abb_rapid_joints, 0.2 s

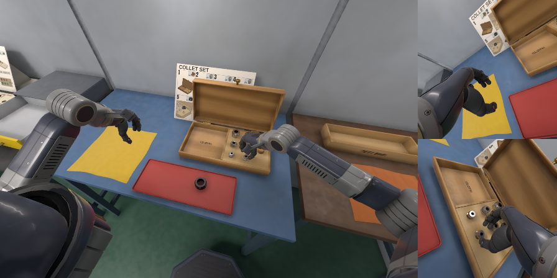R joints 32 67 -90 85 54 -53 21, 551 -40 80, 0 0 -100, 80 60 0, 30, tips 15 24 124, 24 69 125, 6 70 125, -10 41 65, -21 39 59. L joints 88 64 -68 114 58 -85 22, 430 390 214, 0 0 -100, -99 -15 0, 47, tips 15 -16 124, 24 -78 126, 7 -78 125, -10 -40 66, -21 -39 59. Torso joints 648. Base. Head 14 49. Camera 109 20 646, 64 16 -75, 24 -97 0
T_ROB_R: MoveAbsJ [32.0,66.7,-89.8,85.3,54.2,-53.2,21.3], vmax, fine, tool0;
T_ROB_R: g_MoveTo 30.3;
T_ROB_R: Set_thumb [15.2,24.1,124.3];
T_ROB_R: Set_index [24.1,69.1,125.2];
T_ROB_R: Set_middle [6.4,69.7,125.4];
T_ROB_R: Set_ring [-10.1,40.7,65.4];
T_ROB_R: Set_little [-21.2,39.3,58.6];
T_ROB_L: MoveAbsJ [88.3,64.4,-68.0,114.2,58.0,-85.0,21.8], vmax, fine, tool0;
T_ROB_L: g_MoveTo 47.1;
T_ROB_L: Set_thumb [15.2,-16.0,124.2];
T_ROB_L: Set_index [24.2,-77.7,125.6];
T_ROB_L: Set_middle [6.7,-78.4,125.3];
T_ROB_L: Set_ring [-9.9,-40.1,65.8];
T_ROB_L: Set_little [-21.0,-39.3,59.4];
Set_torso [648.0];
Set_base [0.0,0.0,0.0];
Set_head [14.1,48.7];

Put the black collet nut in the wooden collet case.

T_ROB_R: MoveAbsJ [31.9,66.8,-89.7,85.3,54.3,-53.4,21.3], vmax, fine, tool0;
T_ROB_R: g_MoveTo 34.7;
T_ROB_R: Set_thumb [15.2,21.1,124.3];
T_ROB_R: Set_index [24.1,73.1,125.2];
T_ROB_R: Set_middle [6.4,72.7,125.5];
T_ROB_R: Set_ring [-10.1,40.4,64.8];
T_ROB_R: Set_little [-20.8,39.5,59.4];
T_ROB_L: g_MoveTo 47.3;
T_ROB_L: Set_thumb [15.5,-15.4,124.2];
T_ROB_L: Set_middle [6.7,-78.8,125.3];
T_ROB_L: Set_ring [-10.0,-40.0,65.4];
T_ROB_L: Set_little [-21.4,-39.3,58.7];
Set_base [-0.1,0.0,0.0];
